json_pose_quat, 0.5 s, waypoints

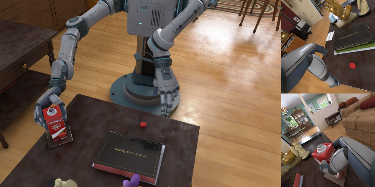R 848 -215 87, 63 63 -44, 70 -71 -2, 48, tips 16 13 123, 21 77 123, 4 75 123, -13 74 120, -28 74 108. L 699 136 125, 0 0 -100, -90 -44 0, 93, tips 15 10 122, 24 -103 119, 7 -105 123, -9 -32 78, -18 -32 70. Camera 1324 144 683, -76 -10 -64, -19 98 6
{"right": {"position": [0.848, -0.215, 0.087], "rotation": [0.207, -0.787, -0.317, -0.486], "gripper": 0.048, "thumb": [0.016, 0.013, 0.123], "index": [0.021, 0.077, 0.123], "middle": [0.004, 0.075, 0.123], "ring": [-0.013, 0.074, 0.120], "little": [-0.028, 0.074, 0.108]}, "left": {"position": [0.699, 0.136, 0.125], "rotation": [0.002, -0.849, 0.529, -0.002], "gripper": 0.093, "thumb": [0.015, 0.010, 0.122], "index": [0.024, -0.103, 0.119], "middle": [0.007, -0.105, 0.123], "ring": [-0.009, -0.032, 0.078], "little": [-0.018, -0.032, 0.070]}}

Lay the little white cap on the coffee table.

{"right": {"position": [0.848, -0.215, 0.084], "rotation": [0.208, -0.788, -0.316, -0.485], "gripper": 0.061, "thumb": [0.016, 0.005, 0.122], "index": [0.021, 0.085, 0.123], "middle": [0.004, 0.085, 0.123], "ring": [-0.013, 0.084, 0.120], "little": [-0.028, 0.082, 0.106]}, "left": {"position": [0.700, 0.136, 0.125], "ring": [-0.009, -0.031, 0.077]}}
